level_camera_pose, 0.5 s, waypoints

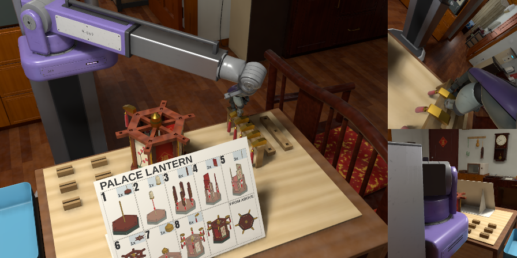R 149 878 1160, 14 99 -1, -36 6 93, 9, tips 16 36 124, 22 60 122, 4 59 120, -9 31 78, -18 32 70. Base. Camera 1803, 0 64 77, 100 1 0
R537720540514599499464506593009t500500500i500500500m500500500r500500500l500500500 B500500500

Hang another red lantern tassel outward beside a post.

R534710536518598496479507598000t501519493i498491497m500493497l500501501
